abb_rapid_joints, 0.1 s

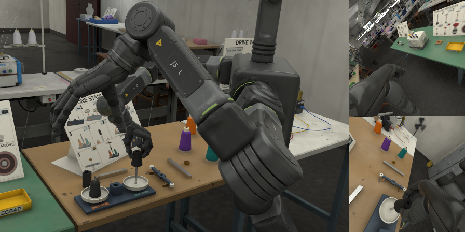R joints 89 17 -108 88 -69 102 34, 363 -104 151, -1 1 -100, -81 -58 0, 25, tips 15 26 124, 24 65 125, 6 66 126, -10 43 56, -22 42 51. L joints 115 90 -74 121 84 -100 43, 332 433 452, 0 -1 -100, -96 -29 1, 96, tips 15 12 123, 21 -106 124, 4 -106 125, -13 -107 122, -28 -104 102. Torso joints 377. Base. Camera 93 1070 711, 12 -94 -32, -99 -15 7
T_ROB_R: MoveAbsJ [88.6,16.9,-108.2,87.7,-69.1,101.5,33.8], vmax, fine, tool0;
T_ROB_R: g_MoveTo 24.7;
T_ROB_R: Set_thumb [15.4,25.6,124.4];
T_ROB_R: Set_index [24.0,64.6,125.1];
T_ROB_R: Set_middle [5.8,66.0,125.6];
T_ROB_R: Set_ring [-10.0,43.2,55.7];
T_ROB_R: Set_little [-22.0,42.1,51.1];
T_ROB_L: MoveAbsJ [114.9,90.4,-73.5,120.7,84.3,-99.8,43.4], vmax, fine, tool0;
T_ROB_L: g_MoveTo 96.0;
T_ROB_L: Set_thumb [15.0,12.0,123.1];
T_ROB_L: Set_index [21.1,-105.7,124.2];
T_ROB_L: Set_middle [4.0,-106.2,125.3];
T_ROB_L: Set_ring [-12.6,-106.9,121.5];
T_ROB_L: Set_little [-28.1,-104.4,102.2];
Set_torso [376.7];
Set_base [0.0,0.0,0.0];

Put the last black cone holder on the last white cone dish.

T_ROB_R: MoveAbsJ [88.3,16.7,-108.4,87.3,-69.4,101.3,33.6], vmax, fine, tool0;
T_ROB_R: g_MoveTo 10.2;
T_ROB_R: Set_thumb [17.0,43.1,119.6];
T_ROB_R: Set_index [22.7,56.2,122.5];
T_ROB_R: Set_middle [6.2,56.5,121.5];
T_ROB_R: Set_ring [-10.1,43.5,55.5];
T_ROB_R: Set_little [-21.3,41.3,50.7];
T_ROB_L: MoveAbsJ [114.9,90.4,-73.6,120.7,84.3,-99.8,43.3], vmax, fine, tool0;
Set_base [-0.1,-0.1,0.0];
